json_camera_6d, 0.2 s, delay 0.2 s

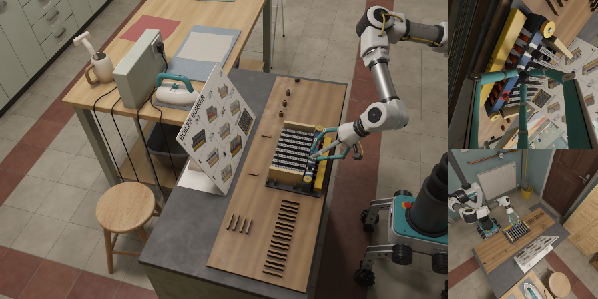R 322 19 1437, -53 41 74, -79 -56 -25, 29, tips 0 -20 199, 18 11 200, -18 10 199. Base. Camera 1202, -7 -67 -74
{"arm": {"position": [0.322, 0.019, 1.437], "rotation": [-0.313, 0.721, -0.618, -0.788, -0.560, -0.254], "gripper": 0.029, "thumb": [0.000, -0.020, 0.199], "index": [0.018, 0.011, 0.200], "middle": [-0.018, 0.010, 0.199]}, "base": [0.000, 0.000, 0.000]}

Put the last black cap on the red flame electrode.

{"arm": {"position": [0.322, -0.040, 1.463], "rotation": [-0.095, 0.827, -0.554, -0.832, -0.371, -0.411], "gripper": 0.030, "thumb": [0.000, -0.020, 0.199], "index": [0.018, 0.010, 0.199], "middle": [-0.019, 0.011, 0.199]}, "base": [0.000, 0.000, 0.000]}
